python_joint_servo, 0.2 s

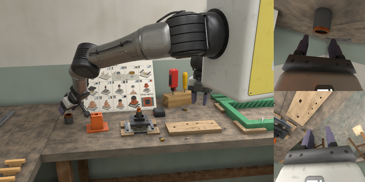R joints 79 17 -106 124 71 -80 156, 320 -6 178, 0 0 -100, -73 -68 0, 37. L joints 74 40 -122 46 47 -27 -90, 693 544 80, 59 40 -70, -56 83 0, 60. Torso joints 486. Base. Camera -525 550 564, 90 -29 -32, -31 -95 -2
right.servo_j([1.382, 0.304, -1.847, 2.157, 1.234, -1.395, 2.730])
right.gripper.move(0.037)
left.servo_j([1.292, 0.698, -2.130, 0.806, 0.826, -0.474, -1.578])
left.gripper.move(0.060)
torso.move(0.486)
base.move(0.000, 0.000, 0.000)

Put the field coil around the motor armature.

left.servo_j([1.284, 0.694, -2.128, 0.802, 0.805, -0.471, -1.561])
